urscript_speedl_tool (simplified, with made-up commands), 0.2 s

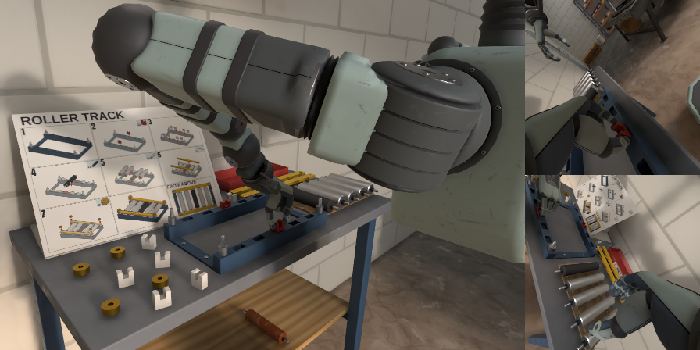R 297 190 949, 0 100 -1, -93 0 36, 59, tips 13 4 104, 18 76 105, 3 75 105, -10 76 102. L 43 322 706, 1 100 2, -71 2 -71, 14, tips 13 -20 104, 12 -56 105, 6 -37 56, -9 -35 50. Base. Camera 375, 1 29 96, 100 -2 0

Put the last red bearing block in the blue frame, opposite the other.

right: speedl(in_tool([0.000, 0.000, 0.000, 0.00, 0.00, 0.00]), a=5)
right: rq_move(66)
right: set_thumb([0.000, 0.000, 0.000])
right: set_index([0.000, 0.000, 0.000])
right: set_middle([0.000, 0.000, 0.000])
right: set_ring([0.000, 0.000, 0.000])
left: speedl(in_tool([0.000, 0.001, 0.018, 0.00, 0.00, 0.00]), a=5)
left: rq_move(210)
left: set_thumb([0.000, 0.012, -0.001])
left: set_index([0.000, -0.012, 0.000])
left: set_middle([0.000, 0.000, 0.000])
left: set_ring([0.000, 0.000, 0.000])
set_base([0.000, 0.000, 0.00])
